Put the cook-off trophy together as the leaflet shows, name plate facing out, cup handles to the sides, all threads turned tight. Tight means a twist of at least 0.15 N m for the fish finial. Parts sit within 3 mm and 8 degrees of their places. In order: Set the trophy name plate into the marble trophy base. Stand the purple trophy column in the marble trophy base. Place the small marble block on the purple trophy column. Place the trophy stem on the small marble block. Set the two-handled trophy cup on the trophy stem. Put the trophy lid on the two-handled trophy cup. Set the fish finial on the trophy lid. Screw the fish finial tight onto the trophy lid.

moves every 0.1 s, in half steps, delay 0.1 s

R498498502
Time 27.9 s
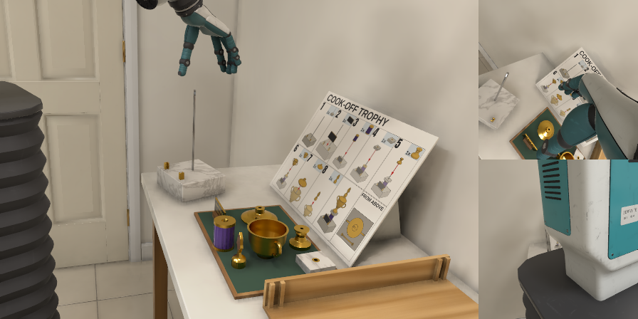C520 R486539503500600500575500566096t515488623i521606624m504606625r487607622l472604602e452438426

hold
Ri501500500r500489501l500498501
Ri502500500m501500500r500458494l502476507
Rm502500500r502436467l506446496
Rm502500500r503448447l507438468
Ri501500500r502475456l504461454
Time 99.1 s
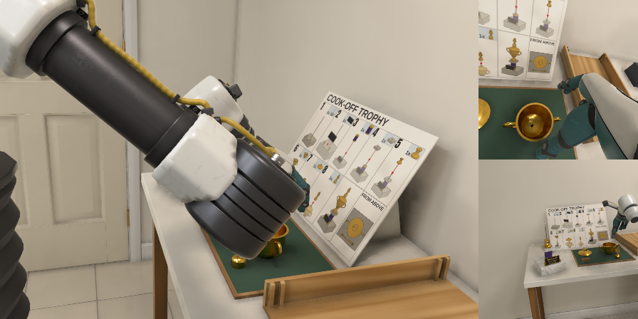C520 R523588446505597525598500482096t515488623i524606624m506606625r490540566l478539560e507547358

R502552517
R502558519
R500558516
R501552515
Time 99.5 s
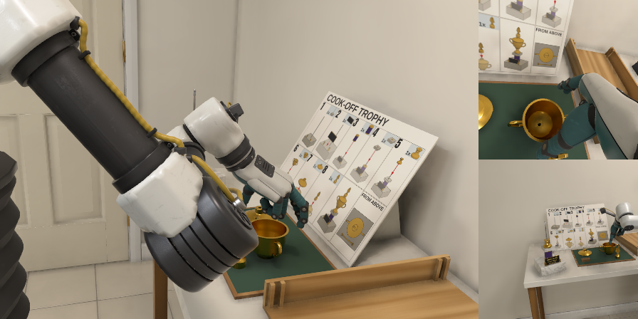C520 R524599449504597526598500482096t515488623i524606624m506607625r490540566l478539560e496560360

R499542512
R498528508
R499514506500500500500
hold
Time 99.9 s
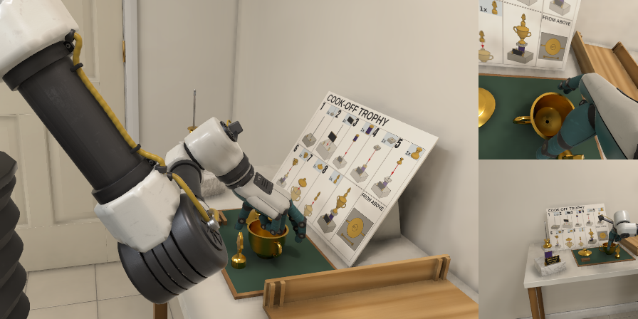C520 R524607451505597526598500482096t515488623i524606624m506607625r490540566l478539560e489566363

hold
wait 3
R498496498
hold
hold
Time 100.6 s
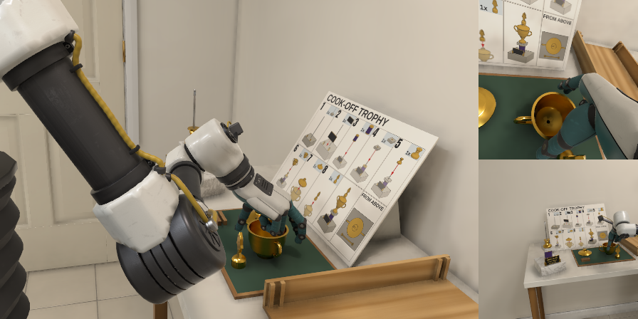C520 R524607451504597525598500482096t515488623i524606624m506607625r490540566l478539560e488566363

hold
Rt500509501i500495501m500495500
hold
Rt500508501i500493501
Rt500506500i500494500m500495500
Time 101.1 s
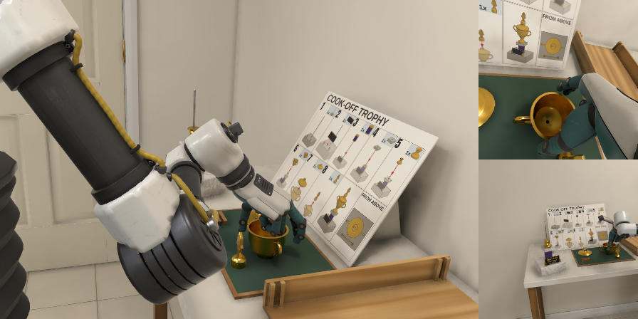C520 R524607451504597525598500482091t515496624i524601625m506602625r490540566l478539560e489566363

Rt500506500m500495500
Rt500506500i500496500m500495500
Rt500499500i500495500m500495500
Ri500495500m500495500
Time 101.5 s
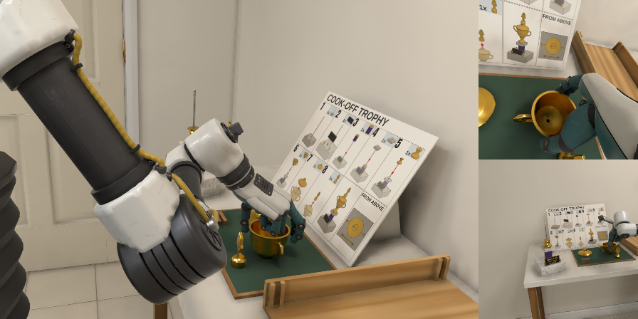C520 R524607451504597525598500482079t515502624i523595625m506597625r490540566l478539560e489566363

Ri500495500m500495500
Ri500495500m500495500
Ri501500500m500495500
Ri500501500m500495500
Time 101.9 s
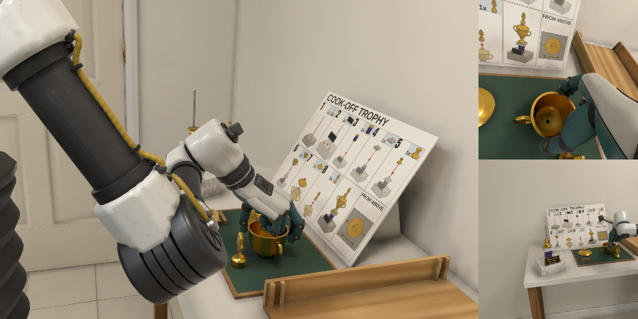C520 R524607451504597525598500482077t515498624i524589625m506591625r490540566l478539560e489566363

Rm500495500
Rt500506501i500497500m500498500
Rt500516501i500492500m500494499r500500498l500500498
Rt501527500i499488500m500490498r500500497l501500497
R500492502t501529499i499487500m500487498
R500472502i499485500m500486498r500500497l501501497
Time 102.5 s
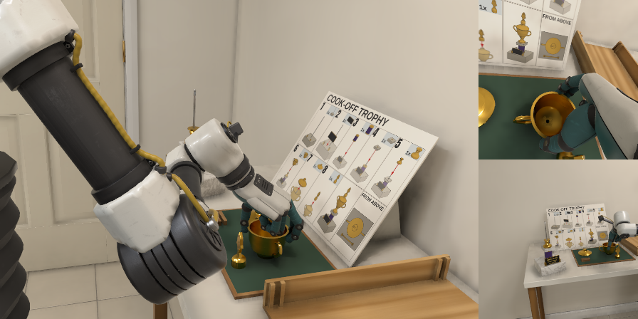C520 R524607451504597525598500482072t515501625i524589625m506588625r490540565l478539558e489566363

R498446502m500485498r500500497
R496424499l500500498
R498410502r500500497l500500498
R496402520500496500500
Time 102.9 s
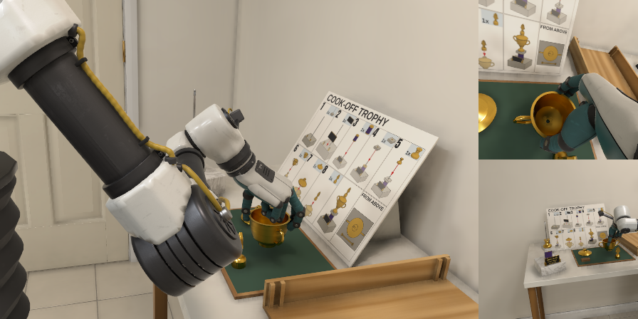C520 R524599451505597526598500482071t515502625i524589625m506588625r490540561l479540555e494562363

R493402539502492498500r500501497l500501498
R490416565502486498500
R485430585502484498500
R481440596502482498500t502527499r500501498l500501498
